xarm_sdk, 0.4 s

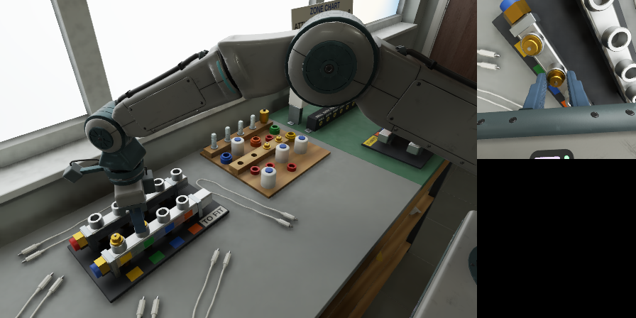R 648 333 99, 0 0 -100, 90 -44 0, 29. Base. Camera 188 502 571, 58 -58 -58, -71 -70 0
arm.set_servo_cartesian([648.4, 332.6, 98.9, 179.9, -0.1, 63.9])
arm.set_gripper_position(220)
base.move(0.0, 0.0, 0.0)

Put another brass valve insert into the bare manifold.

arm.set_servo_cartesian([651.3, 309.5, 131.6, 180.1, -0.5, 62.9])
base.move(-0.1, 0.0, 0.0)
